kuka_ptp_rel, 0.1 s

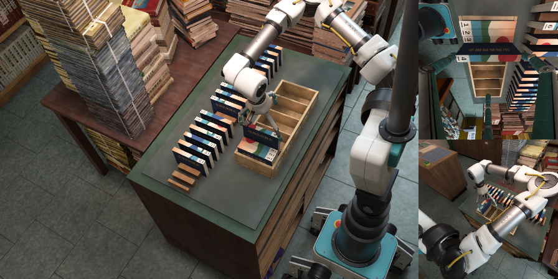R joints 118 24 -106 108 -77 94 -70, 430 -66 200, 2 -28 -96, 86 -48 15, 154, tips 0 -87 199, 77 45 199, -65 37 203. Torso joints 274. Base. Camera -18 717 1397, 40 -42 -81, -84 -52 -15

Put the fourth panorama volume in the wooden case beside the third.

PTP_REL {A1 -0.58, A2 -0.91, A3 -0.71, A4 -0.33, A5 -0.58, A6 -0.06, A7 0.50}
GRIP(138.8)
